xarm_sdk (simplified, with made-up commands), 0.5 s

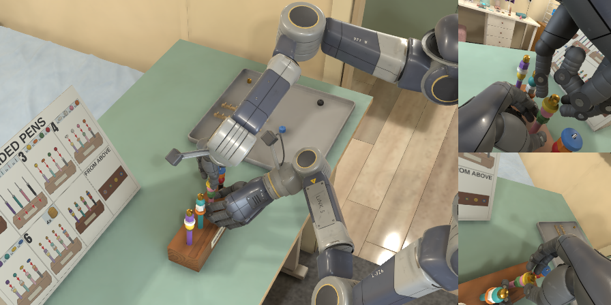R 541 -81 156, 0 0 -100, 38 -92 0, 19, tips 13 30 124, 24 62 125, 6 65 125, -10 41 59, -21 40 54. L 539 -79 86, 74 -35 -57, -43 -90 0, 21, tips 14 -29 124, 21 -64 125, 4 -66 126, -12 -63 122, -27 -63 109. Base. Camera 393 808 1111, 9 -71 -70, -99 -12 0
right.set_servo_cartesian([541.0, -81.3, 155.6, 180.0, 0.1, 22.6])
right.set_gripper_position(167)
right.move_thumb(13.0, 29.7, 123.7)
right.move_index(23.9, 62.4, 124.7)
right.move_middle(6.4, 64.7, 125.2)
right.move_ring(-9.8, 40.5, 59.0)
right.move_little(-21.5, 40.3, 53.7)
left.set_servo_cartesian([538.8, -79.4, 85.8, 179.6, -54.9, -25.2])
left.set_gripper_position(189)
left.move_thumb(14.2, -28.8, 124.4)
left.move_index(20.9, -64.5, 125.2)
left.move_middle(4.2, -65.9, 125.9)
left.move_ring(-12.4, -62.8, 121.7)
left.move_little(-26.7, -63.3, 108.7)
base.move(0.0, 0.0, 0.0)

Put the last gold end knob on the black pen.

right.set_servo_cartesian([541.5, -82.9, 173.9, 180.0, 0.1, 22.6])
right.set_gripper_position(175)
right.move_thumb(14.6, 29.4, 124.7)
right.move_index(23.4, 64.1, 124.9)
right.move_middle(6.4, 64.2, 125.2)
right.move_ring(-9.8, 40.9, 64.0)
right.move_little(-21.3, 39.1, 58.7)
left.set_servo_cartesian([525.9, -74.9, 95.4, 179.6, -55.0, -25.2])
left.set_gripper_position(216)
left.move_thumb(14.6, -26.9, 124.3)
left.move_index(20.9, -65.9, 125.3)
left.move_middle(4.2, -67.2, 125.2)
left.move_ring(-12.4, -67.4, 121.7)
left.move_little(-27.8, -69.0, 108.7)
base.move(-0.1, -0.2, 0.0)
